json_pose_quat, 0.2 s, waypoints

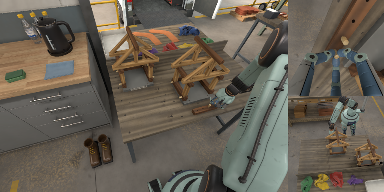R 357 -382 834, 18 -2 -98, 98 -1 18, 7, tips 0 -11 147, 11 6 146, -10 6 146. Base. Head -17 53. Camera 43 188 1526, 58 -18 -80, -30 -96 0
{"arm": {"position": [0.357, -0.382, 0.834], "rotation": [0.071, 0.706, 0.702, 0.059], "gripper": 0.007, "thumb": [0.000, -0.011, 0.147], "index": [0.011, 0.006, 0.146], "middle": [-0.010, 0.006, 0.146]}, "base": [0.000, 0.000, 0.000], "head": [-0.300, 0.920]}

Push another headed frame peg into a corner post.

{"arm": {"position": [0.357, -0.382, 0.864], "rotation": [0.070, 0.703, 0.704, 0.064], "gripper": 0.000, "thumb": [0.000, 0.000, 0.141], "index": [-0.001, 0.000, 0.139], "middle": [0.004, -0.003, 0.138]}}
